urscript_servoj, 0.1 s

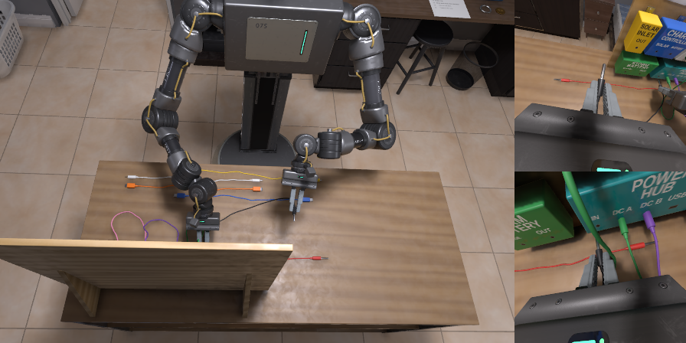R joints 35 25 -43 81 -21 -55 65, 689 -230 59, 69 0 -73, 0 -100 0, 12. L joints 44 21 -58 112 -35 -83 91, 596 71 208, 81 -10 -57, -12 -99 0, 12. Torso joints 826. Base. Camera 1009 -121 1261, -46 6 -89, 0 100 7
servoj([0.6096, 0.4336, -0.7558, 1.4076, -0.3671, -0.9621, 1.1391]) # right
rq_move(228) # right
servoj([0.7635, 0.3594, -1.0090, 1.9588, -0.6021, -1.4472, 1.5877]) # left
rq_move(228) # left
set_torso([0.826])
set_base([0.000, 0.000, 0.0000])

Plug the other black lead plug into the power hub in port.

servoj([0.6128, 0.4328, -0.7545, 1.3999, -0.3686, -0.9573, 1.1371]) # right
rq_move(255) # right
rq_move(255) # left
set_base([0.000, 0.000, 0.0001])
